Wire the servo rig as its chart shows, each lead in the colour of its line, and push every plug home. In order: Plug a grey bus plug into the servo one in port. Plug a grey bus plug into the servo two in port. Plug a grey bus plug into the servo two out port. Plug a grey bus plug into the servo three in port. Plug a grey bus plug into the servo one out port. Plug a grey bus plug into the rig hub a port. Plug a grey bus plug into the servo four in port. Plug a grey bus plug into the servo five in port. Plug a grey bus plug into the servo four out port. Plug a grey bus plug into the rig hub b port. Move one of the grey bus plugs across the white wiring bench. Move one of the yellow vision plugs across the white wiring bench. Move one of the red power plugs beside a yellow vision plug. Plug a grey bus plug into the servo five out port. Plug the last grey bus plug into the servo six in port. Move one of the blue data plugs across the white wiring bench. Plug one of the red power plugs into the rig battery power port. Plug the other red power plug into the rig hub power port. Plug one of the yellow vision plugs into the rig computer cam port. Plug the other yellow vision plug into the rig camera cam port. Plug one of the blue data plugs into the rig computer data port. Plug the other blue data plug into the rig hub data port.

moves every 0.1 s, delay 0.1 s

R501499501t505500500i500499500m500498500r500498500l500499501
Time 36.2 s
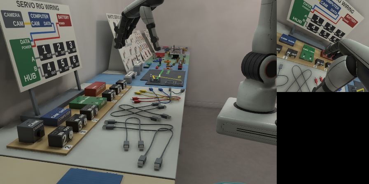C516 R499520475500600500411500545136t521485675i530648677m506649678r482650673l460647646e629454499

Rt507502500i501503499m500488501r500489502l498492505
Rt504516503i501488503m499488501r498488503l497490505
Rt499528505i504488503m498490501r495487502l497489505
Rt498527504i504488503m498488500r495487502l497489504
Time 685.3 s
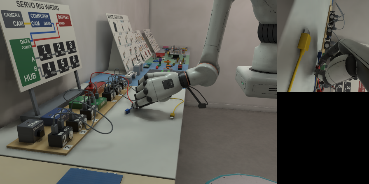C516 R501575482437552558428490431000t534554676i531587678m508553598r486552585l470552579e592443487

R501469517499493494500t497507497
R501468524500490492500t495507497
R502467528501488492500
R503475529500488495500
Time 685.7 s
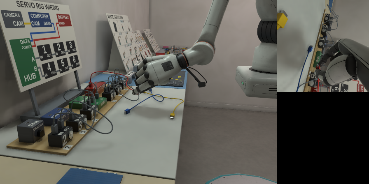C516 R501562491434557549438497421000t529555675i531587678m508553598r486552585l470552579e605429502

R504486528499489499500
R504492530498489501500
R504494532496488501500
R503495532495488500500
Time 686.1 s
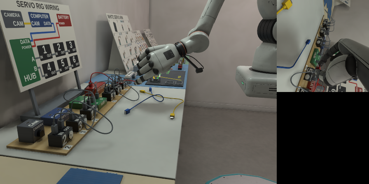C516 R502557502427558535454495412000t529555675i531587678m508553598r486552585l470552579e610426514

R503495532496488500500
R502494531497488499500
R502495531498487497500
R502495531499486496500
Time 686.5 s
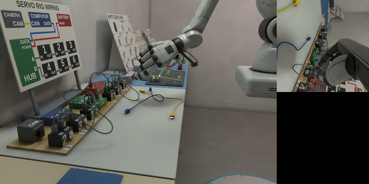C516 R503555513423560520469492405000t529555675i531587678m508553598r486552585l470552579e610426523

R502495531501484495500
R500495529503484495500
R498497532503485495500
R496500536501486496500
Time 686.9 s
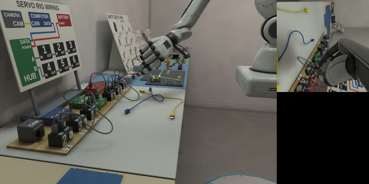C516 R503554527424565501495496400000t529555675i531587678m508553598r486552585l470552579e608428534

R492504545497485498500
R489507551495485499500
R489509552496483499500
R490508547499482500500
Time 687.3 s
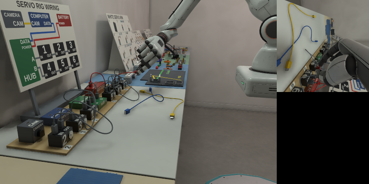C516 R499556546428566479519491402000t529555675i531587678m508553598r486552585l470552579e597441550

R491507541502483500500
R492506535505484500500
R492505530506485500500
R490506525506487500500
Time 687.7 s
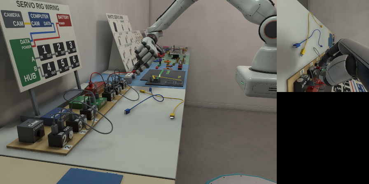C516 R495559561435567465544495410000t529555675i531587678m508553598r486552585l470552579e588456561

R484509517505490500500
R478513508503493500500
R475515502502496500500
R476517500501497500500
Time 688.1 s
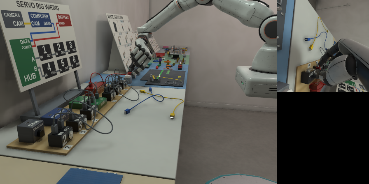C516 R488563566440569460554499416000t528555675i531587678m508553598r486552585l470552579e582467564

R485518499
R493517499
R498510500
R500505500
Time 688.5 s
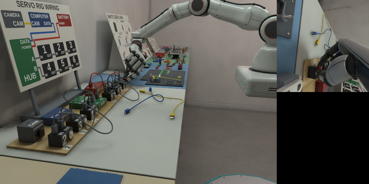C516 R483571566441569459556499417000t528556675i531587678m508553598r486552585l470552579e577480565

R501503499501500501500
hold
hold
hold
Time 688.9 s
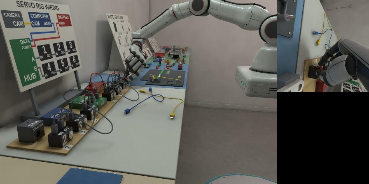C516 R483571566440569459556500417000t527556674i531588678m508553598r486552585l470552579e577479565

R500503499
hold
hold
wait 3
R501502499t501500500i499497499
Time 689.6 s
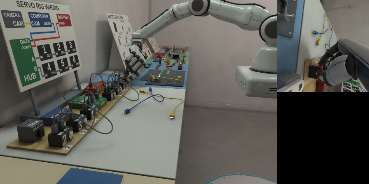C516 R483571566440569460556500417000t527556674i531588678m508553598r486552585l470552579e577480565

Rt501517495i499489496
hold
Rt502517495
Rt503514495i499487496
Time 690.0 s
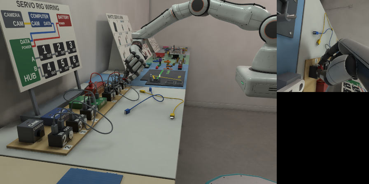C516 R483571567440569460556500417000t526559674i531589678m508553598r486552585l470552579e577480565

Rt504513495
Rt505513495
Rt506513495
hold
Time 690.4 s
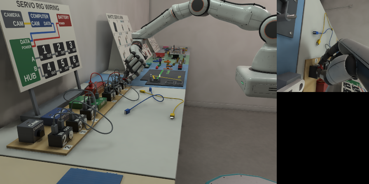C516 R482571567440569460556500417000t527558675i531589678m508553598r486552585l470552579e577480565

hold
R503501501
R504501504
R504501504502500497500
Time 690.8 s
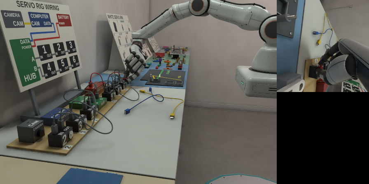C516 R483571567440569460556500417000t527559675i531589678m508553598r486552585l470552579e577480565

R503501503504500494500
R501502501504500493500
R501503500505500493500
R501504499505500493500
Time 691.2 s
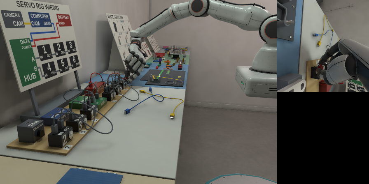C516 R484572569447577464556500417000t528559674i531590678m508553598r486552585l470552579e576481564

R499505498505500492500
R498504497505500492500
R498503496505500493500
R497501496505500494500
